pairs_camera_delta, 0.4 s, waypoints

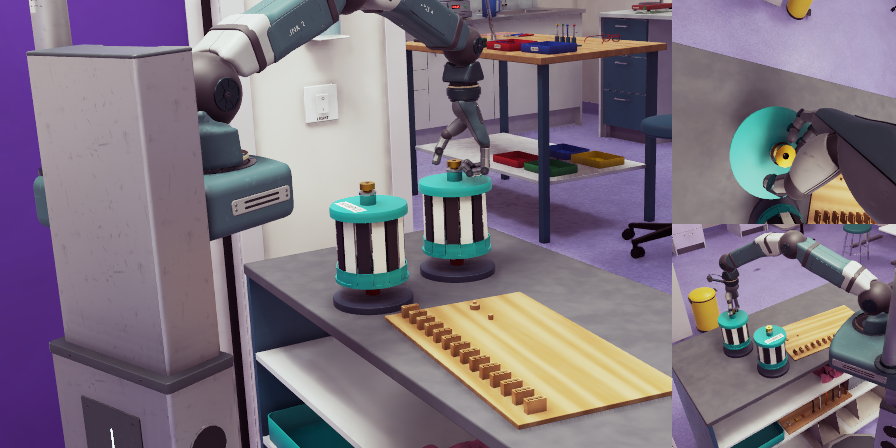R 220 -113 1999, -55 78 31, 82 57 1, 34, tips 15 22 124, 25 72 94, 3 70 100. Base. Camera 628, -6 -97 -25

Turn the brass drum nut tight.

position x=+0 y=+0 z=+0 rotation rx=+0.0 ry=+0.1 rz=+0.0 grip=-32 thumb thumb_x=+4 thumb_y=+35 thumb_z=-9 index index_x=+0 index_y=+0 index_z=+0 middle middle_x=+0 middle_y=+0 middle_z=+0 | base forward=+0 left=+0 turn_left=+0.0
